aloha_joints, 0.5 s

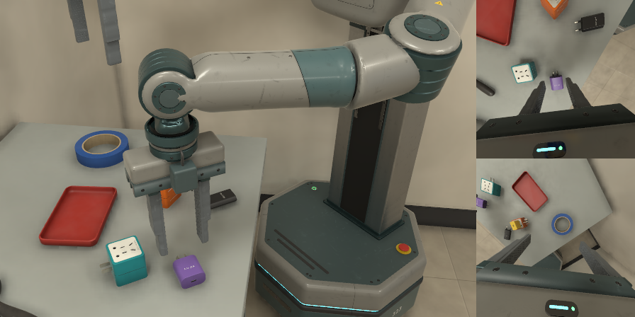R joints 95 16 -81 71 -90 102 -125, 711 -77 252, 0 0 -100, 0 -100 0, 128. L joints 77 29 -74 59 -105 92 -75, 769 287 70, -1 0 -100, -97 23 0, 54. Torso joints 692. Camera 1036 767 588, -51 -65 -56, -79 61 0
[1.346, 0.501, -1.295, 1.027, -1.825, 1.609, -1.307, 0.42, 1.652, 0.283, -1.405, 1.235, -1.562, 1.773, -2.182, 1.00, 0.692]

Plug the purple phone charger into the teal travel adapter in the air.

[1.291, 0.494, -1.305, 0.998, -1.843, 1.536, -1.317, 0.42, 1.652, 0.283, -1.405, 1.235, -1.562, 1.773, -2.182, 1.00, 0.692]
